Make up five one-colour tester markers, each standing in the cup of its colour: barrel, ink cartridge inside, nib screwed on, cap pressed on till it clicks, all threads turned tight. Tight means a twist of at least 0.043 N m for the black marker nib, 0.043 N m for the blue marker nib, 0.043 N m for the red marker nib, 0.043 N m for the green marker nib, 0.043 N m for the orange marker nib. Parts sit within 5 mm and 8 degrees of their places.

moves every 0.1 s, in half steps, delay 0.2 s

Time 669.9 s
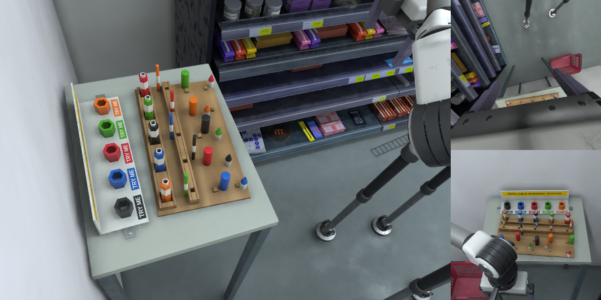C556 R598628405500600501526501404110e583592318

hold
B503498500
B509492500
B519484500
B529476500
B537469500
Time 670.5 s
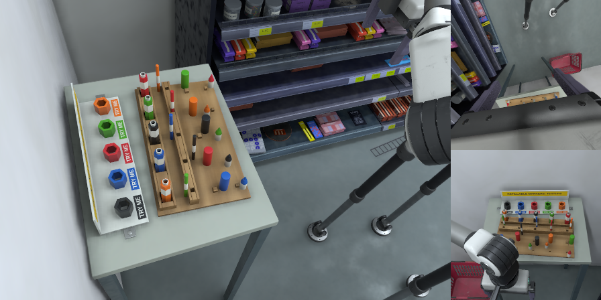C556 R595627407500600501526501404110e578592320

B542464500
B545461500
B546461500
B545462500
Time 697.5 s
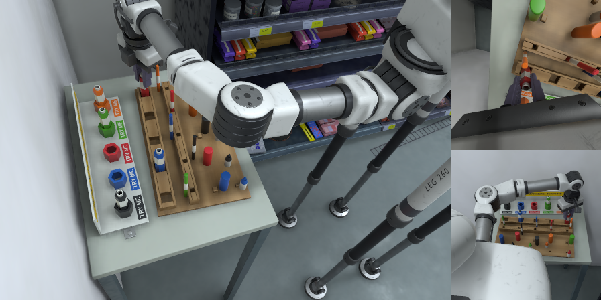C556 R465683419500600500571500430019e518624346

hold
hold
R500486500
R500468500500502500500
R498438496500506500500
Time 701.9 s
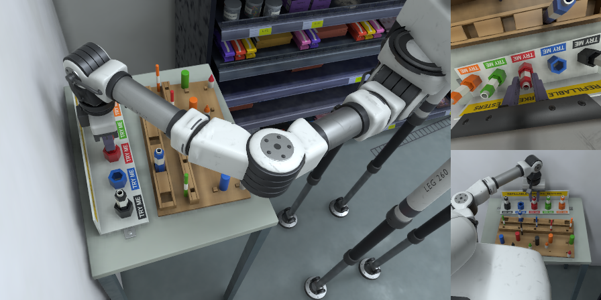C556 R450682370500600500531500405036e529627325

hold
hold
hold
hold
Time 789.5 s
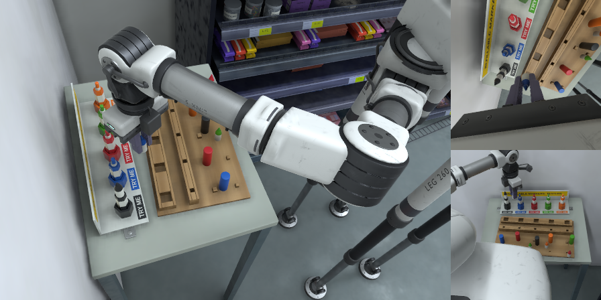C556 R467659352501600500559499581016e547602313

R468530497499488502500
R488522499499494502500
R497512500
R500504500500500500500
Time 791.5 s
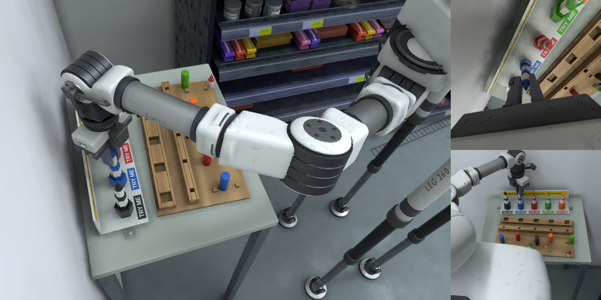C556 R456672352500600500547500588016e540609317

hold
R501504498
R502504494
hold
R503504495
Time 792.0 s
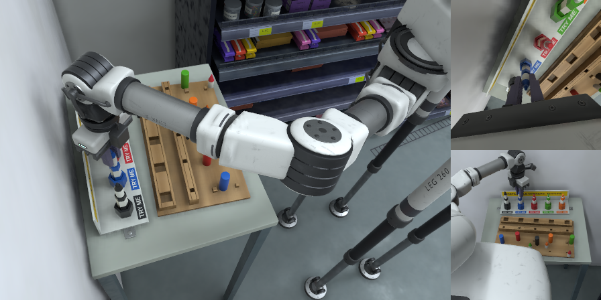C556 R456672352500600500547500588016e540609316

hold
hold
hold
hold
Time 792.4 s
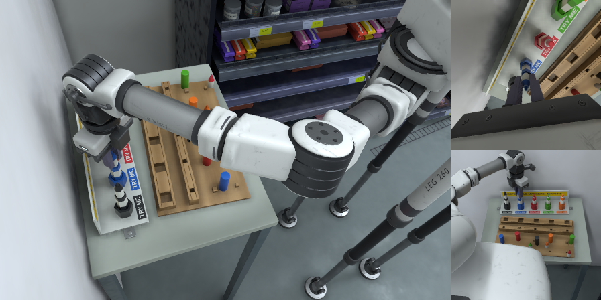C556 R457672351500600500547500588016e540609316

R498500499500546500500
R500500500500594500500
R499500502500614500500
R499502502500614500500
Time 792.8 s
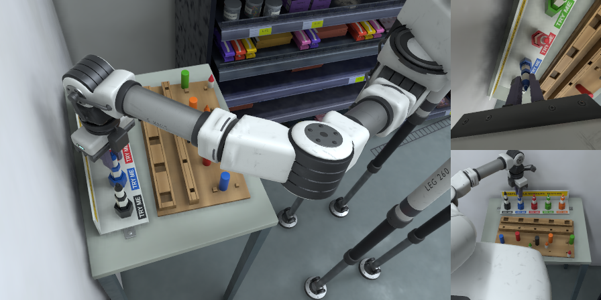C556 R457672351500600500572500569016e540611315

R500502503501614498500
R500500503501616498500
R500500503501616498500
R502500501501616498500
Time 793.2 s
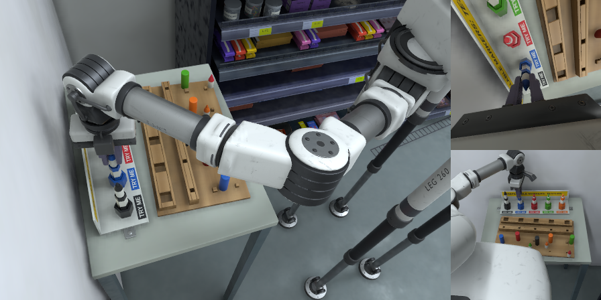C556 R457672351500600500600500493016e540614315

R502500501501614498500
R502502501501614498500
R500502500501616498500
R500500500501616498500
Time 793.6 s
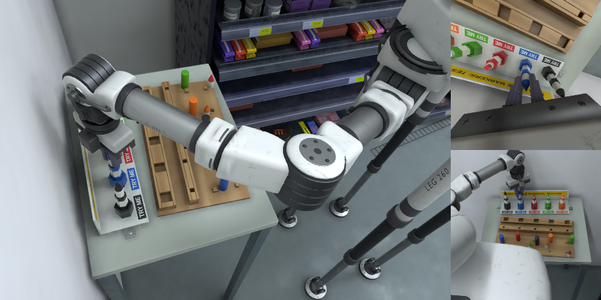C556 R457672352500600500562500421016e540617314

R500500500500616500500
R499500502500608500510
R499500502500566500506
R500500500500514500500
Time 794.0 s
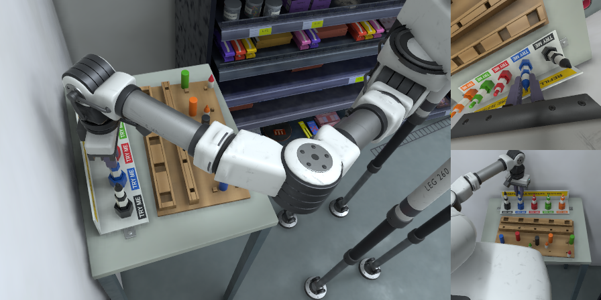C556 R456672352500600500484500401016e539619314

R500500500500454500500
R500500500498410499500
R500500500500390500500
R500500500500386500500
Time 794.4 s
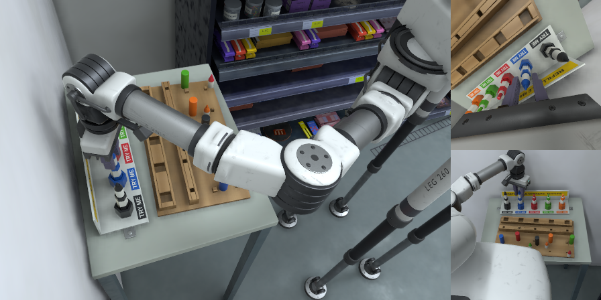C556 R456672352500600500507500400022e539618314

R500500500500384500500
R500500500500386500500
R500500500499386502500
R500500500499386502500
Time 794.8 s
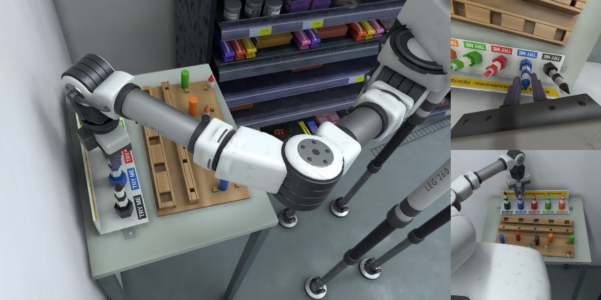C556 R456672352500600500578500438022e539616315

R500500500500386500500
R500500500500386500500
R500500500500386500500
R500500500500386500500
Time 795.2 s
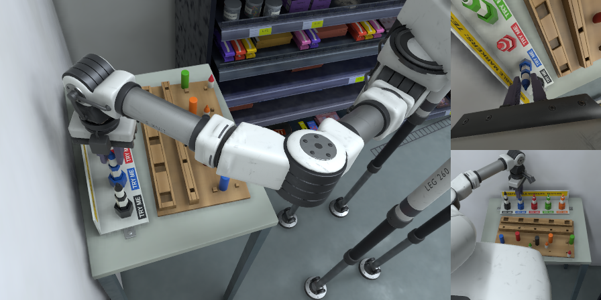C556 R456672352500600500599500516022e540614315

R500500500500386500500
R500498500500394500486
R500500500500434500500
R500500500500486500500
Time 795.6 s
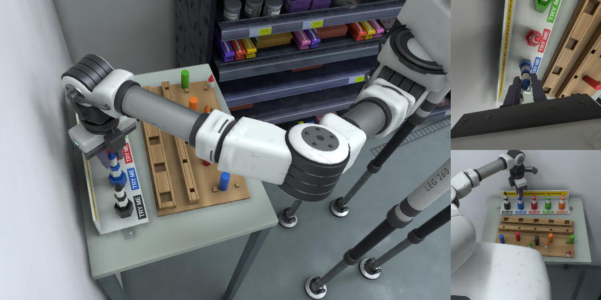C556 R456672352500600500557500582022e540611316

R499500502500546500500
R500500500500590500500
R500500500500610500500
R500500500500614500500
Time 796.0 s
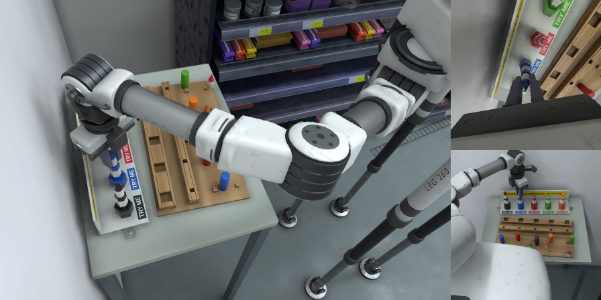C556 R456672352500600500574500567016e540612316

R500500500500614500500
R500502500501614498500
R500502500501614498500
R500500500501614498500
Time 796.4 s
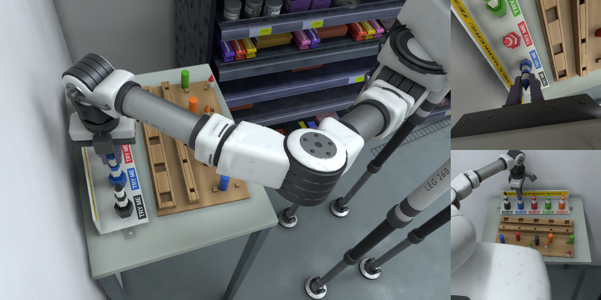C556 R456672352500600500600500491016e539615315

R500500500500616500500
R500500500500616500500
R500500500501614498500
R500500500501614498500
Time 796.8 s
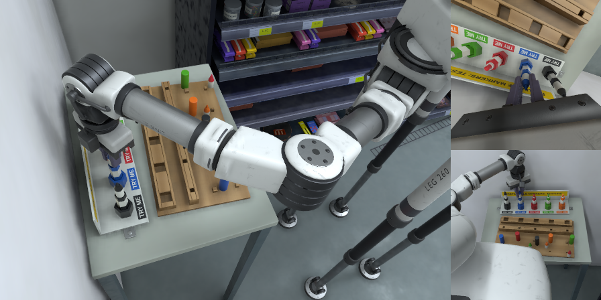C556 R456673352499600500560500420016e539617314

R500500500500614500500
R500500500500606500500
R500500500500568500500
R500500500500528500500
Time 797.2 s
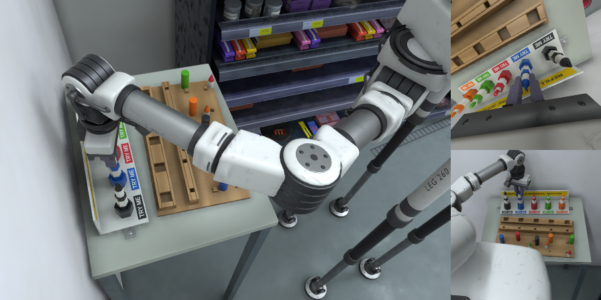C556 R456673352500600500484500401016e539619314

hold
hold
R500500500498496499510
R500500500498486499506
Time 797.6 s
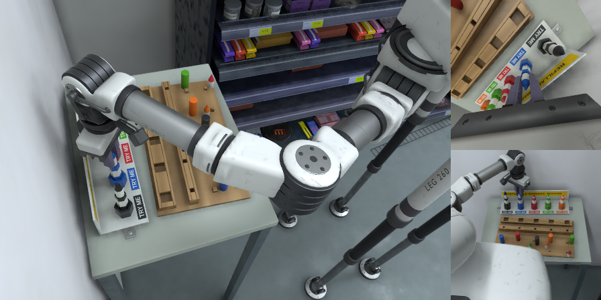C556 R456673352500600500472500404016e539620314

R500500500500448500500
R500500500500410500500
R500500500500390500500
R500500500500386500500
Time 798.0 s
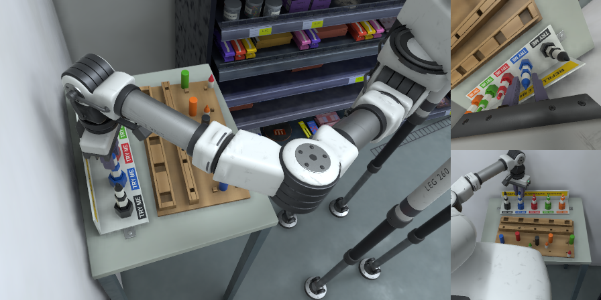C556 R456673352500600500507500400022e539619315

R500500500499386502500
R500500500499386502500
R500500500500386500500
R500500500500386500500
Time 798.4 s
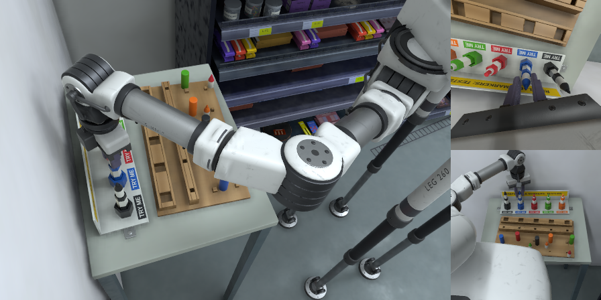C556 R456673352500600500578500437022e539617315

R500500500500386500500
R500500500500386500500
R500500500500386500500
R500500500499386502500
